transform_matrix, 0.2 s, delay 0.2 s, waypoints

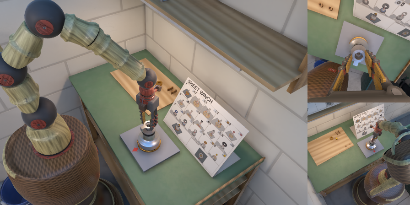R 457 -106 187, 1 0 -100, 47 -88 0, 44. Base. Camera 128 -777 1104, 33 61 -72, 88 -47 0
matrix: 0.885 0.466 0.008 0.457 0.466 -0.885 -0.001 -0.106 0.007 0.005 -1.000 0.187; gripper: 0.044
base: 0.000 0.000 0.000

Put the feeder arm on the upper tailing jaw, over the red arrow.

matrix: 0.881 0.473 0.005 0.459 0.473 -0.881 0.001 -0.105 0.005 0.001 -1.000 0.186; gripper: 0.038
